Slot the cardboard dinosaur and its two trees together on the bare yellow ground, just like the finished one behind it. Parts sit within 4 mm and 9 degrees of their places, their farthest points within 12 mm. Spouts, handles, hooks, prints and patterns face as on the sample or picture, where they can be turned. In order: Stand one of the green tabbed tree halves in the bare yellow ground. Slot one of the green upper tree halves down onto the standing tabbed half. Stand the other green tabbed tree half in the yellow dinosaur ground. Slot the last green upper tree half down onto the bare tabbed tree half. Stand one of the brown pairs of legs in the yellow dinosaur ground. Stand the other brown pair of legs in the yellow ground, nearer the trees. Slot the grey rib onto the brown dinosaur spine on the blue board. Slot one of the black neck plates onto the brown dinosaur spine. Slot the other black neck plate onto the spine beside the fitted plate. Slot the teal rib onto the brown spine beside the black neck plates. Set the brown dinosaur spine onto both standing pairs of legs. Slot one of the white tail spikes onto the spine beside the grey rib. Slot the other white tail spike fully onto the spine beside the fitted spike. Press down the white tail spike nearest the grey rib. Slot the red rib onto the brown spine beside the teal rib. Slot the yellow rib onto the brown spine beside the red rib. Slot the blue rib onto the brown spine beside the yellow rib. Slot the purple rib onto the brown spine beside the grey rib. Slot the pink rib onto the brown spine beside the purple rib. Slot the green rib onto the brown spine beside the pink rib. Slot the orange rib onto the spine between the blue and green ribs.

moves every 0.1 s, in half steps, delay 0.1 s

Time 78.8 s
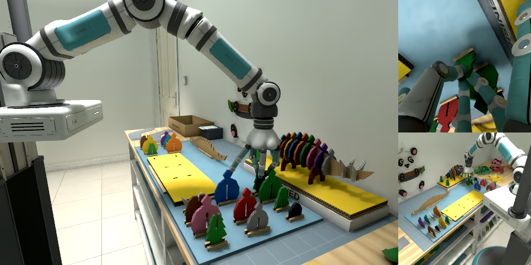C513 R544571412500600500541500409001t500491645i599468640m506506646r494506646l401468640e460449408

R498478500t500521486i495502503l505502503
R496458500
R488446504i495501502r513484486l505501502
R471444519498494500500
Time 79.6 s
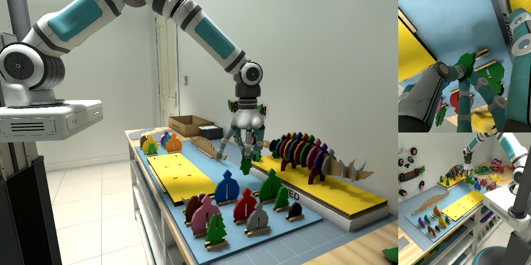C513 R531557422502600497553497415001t500491645i590471644m506507647r494507646l410471644e451434412

R402504567494460494500
R402504565494458494500
R402504565494456494500
R402504565494454492500
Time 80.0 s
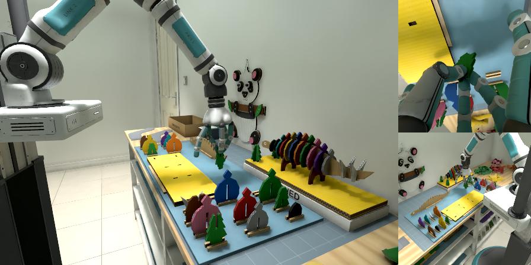C513 R510558437508599494576490435001t500491645i589471645m506507647r494507646l411471645e439422420

R402504565496452492500
R404504565496452492500
R406504563496452490500t500521485m486484485
R404506563498452490500
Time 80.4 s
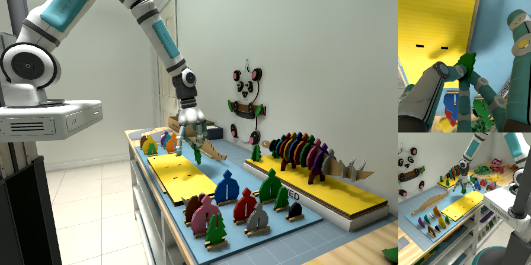C513 R489559451518598494593481467001t500491645i589471645m506507647r494507646l411471645e427415427

R404506563500452492500
R404504563500454492500
R402504565502456490500
R402506565502456490500
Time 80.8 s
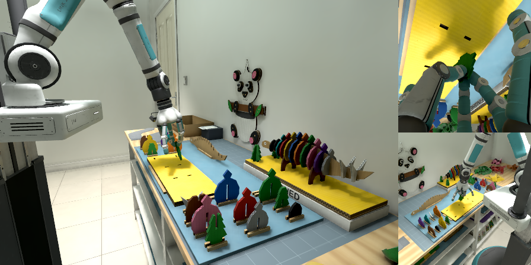C513 R469560466526596500596474502001t500492645i589471645m506507647r494507646l411471645e415411433

R402506563502458492500
R406506561504464494500
R412506557504470496500
R428506548502478498500
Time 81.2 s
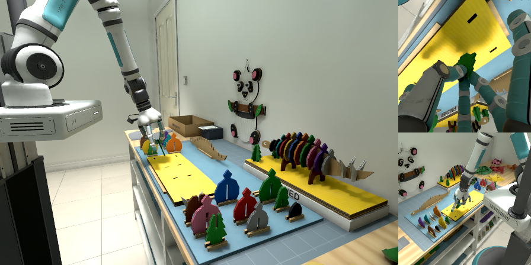C513 R448562481531595510590467530001t500492645i589471645m506507647r494507646l411471645e405410438

R445508538502486498500
R469512521502492498500
R484514509502496500500
Rm486484486r514484486
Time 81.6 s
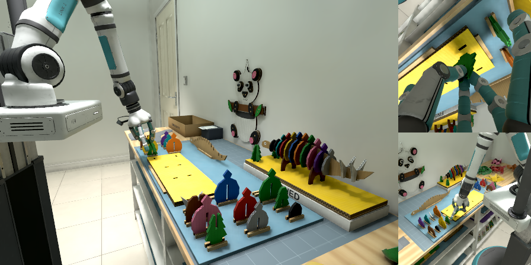C513 R437564488532594514586465538001t500492645i589471645m506507647r494507646l411471645e400411444

R500502498
hold
hold
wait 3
R502498498
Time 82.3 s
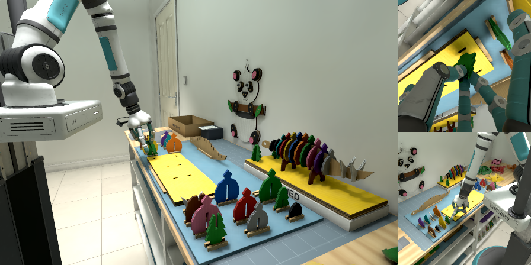C513 R437565489531594514586466538001t500492645i589471645m506507647r494507647l411471645e401411445

hold
R500500498
hold
hold
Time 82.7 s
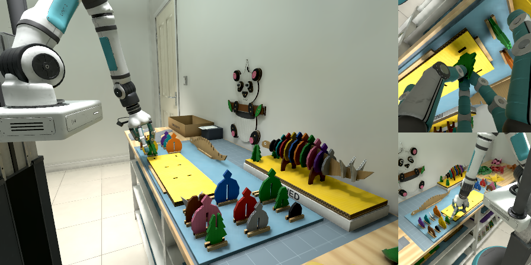C513 R437565489531594514586466538001t500492645i589471645m506507647r494507647l411471645e401411445

R500502500
R500504500500500502500
R498508498
R498510496
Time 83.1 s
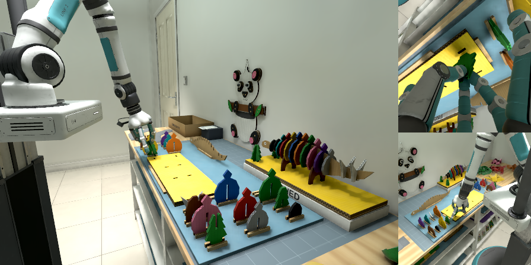C513 R437566489530594514586466538001t500492645i589471645m506507647r494507647l411471645e401412446

R496508496
R496506498
hold
hold
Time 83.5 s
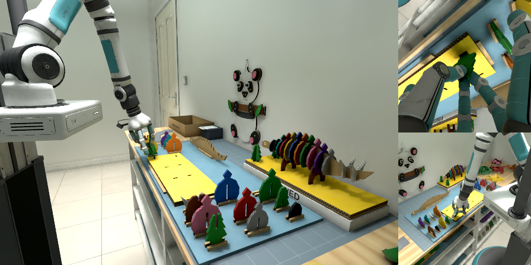C513 R437568489530594514586467538001t500492645i589471645m506507647r494507647l411471645e402413447

hold
R498500496
R498502496
R498502496r515485487
R496502496
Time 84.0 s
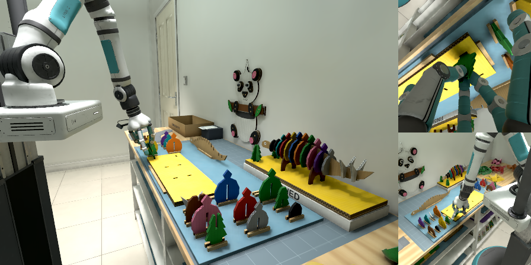C513 R437568489530594514586467538001t500492645i589471645m506507647r494507647l411471645e402413448

R496502494
R496500494
R496500496
R496502498
